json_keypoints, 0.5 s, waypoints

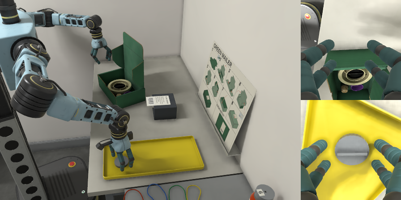R 275 -475 807, 0 0 -100, -1 100 0, 69, tips 19 -42 131, 19 42 131, -19 43 131, -19 -43 131. L 464 197 905, 7 -11 -99, 100 -2 7, 47, tips 18 31 131, 19 -32 131, -19 -32 131, -19 31 131. Base. Camera 31 -1159 1615, 39 71 -59, 87 -49 -1
{"right": {"points": [274.8, -475.5, 927.2, 275.3, -519.3, 807.0, 274.5, -430.8, 807.3], "thumb": [18.9, -42.4, 130.7], "index": [18.6, 42.3, 131.3], "middle": [-18.6, 42.6, 131.2], "ring": [-18.6, -42.6, 131.1]}, "left": {"points": [455.9, 209.4, 1024.4, 498.0, 195.9, 907.9, 430.9, 197.2, 903.0], "thumb": [18.5, 31.5, 130.7], "index": [18.6, -32.1, 130.8], "middle": [-18.6, -31.8, 130.8], "ring": [-18.6, 31.3, 130.5]}, "base": [0.0, 0.0, 0.000]}

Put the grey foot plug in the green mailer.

{"right": {"points": [274.7, -474.7, 918.4, 275.2, -512.8, 798.4, 275.1, -436.5, 798.4], "thumb": [18.9, -32.9, 130.7], "index": [18.6, 34.3, 131.3], "middle": [-18.6, 33.6, 131.2], "ring": [-18.6, -33.6, 131.1]}, "left": {"points": [455.7, 209.6, 1024.5, 497.8, 196.1, 908.0, 430.6, 197.4, 903.0], "thumb": [18.5, 31.5, 130.5], "index": [18.6, -32.2, 130.8], "middle": [-18.6, -31.9, 130.6], "ring": [-18.6, 32.4, 130.4]}, "base": [0.2, 0.4, 0.000]}
